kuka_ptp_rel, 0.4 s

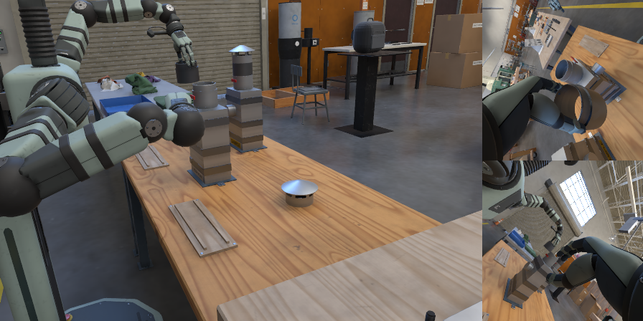R joints 126 114 71 120 35 -68 -108, 309 -288 323, 17 77 -62, 12 61 79, 36, tips 13 15 104, 20 64 106, 6 64 105, -8 34 55. L joints 158 38 22 83 23 -68 -106, 505 274 398, 18 3 -98, -12 99 1, 75, tips 13 4 105, 20 -85 106, 5 -83 106, -9 -36 47. Torso joints 678. Base. Camera 114 -1109 521, 37 86 -34, 91 -41 -4

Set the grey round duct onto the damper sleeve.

L: PTP_REL {A1 -3.45, A2 -7.25, A3 10.75, A4 -4.16, A5 -1.58, A6 -1.75, A7 9.36}
L: GRIP(60.5)
